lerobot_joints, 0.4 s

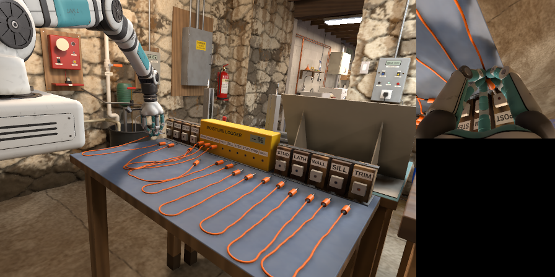R joints -35 67 53 -4 55 28, 665 411 805, 10 0 -100, 98 17 9, 14, tips 0 -12 146, 13 -3 146, 13 12 147, -13 9 147, -8 -3 144. Torso joints 664. Base. Camera 5 -519 1074, 72 65 -24, 68 -74 6
{"j1.pos": -35.2, "j2.pos": 67.3, "j3.pos": 53.5, "j4.pos": -3.8, "j5.pos": 54.6, "j6.pos": 27.6, "grip.pos": 9, "thumb_x.pos": 0.0, "thumb_y.pos": -12.5, "thumb_z.pos": 146.0, "index_x.pos": 12.8, "index_y.pos": -3.0, "index_z.pos": 145.8, "middle_x.pos": 13.1, "middle_y.pos": 11.9, "middle_z.pos": 147.3, "ring_x.pos": -12.7, "ring_y.pos": 8.7, "ring_z.pos": 146.6, "little_x.pos": -7.9, "little_y.pos": -3.0, "little_z.pos": 144.4, "t1.pos": 663.8, "forward.pos": 0.0, "left.pos": 0.0, "turn_left.pos": 0.0}

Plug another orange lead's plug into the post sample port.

{"j1.pos": -35.1, "j2.pos": 67.8, "j3.pos": 52.9, "j4.pos": -4.0, "j5.pos": 54.4, "j6.pos": 27.2, "grip.pos": 0, "thumb_x.pos": 0.0, "thumb_y.pos": -9.0, "thumb_z.pos": 144.1, "index_x.pos": 7.0, "index_y.pos": -2.3, "index_z.pos": 143.4, "middle_x.pos": 4.9, "middle_y.pos": 6.9, "middle_z.pos": 143.1, "ring_x.pos": -4.6, "ring_y.pos": 6.4, "ring_z.pos": 143.5, "little_x.pos": -6.5, "little_y.pos": -2.0, "little_z.pos": 143.2, "t1.pos": 663.9, "forward.pos": -0.1, "left.pos": 0.0, "turn_left.pos": 0.0}
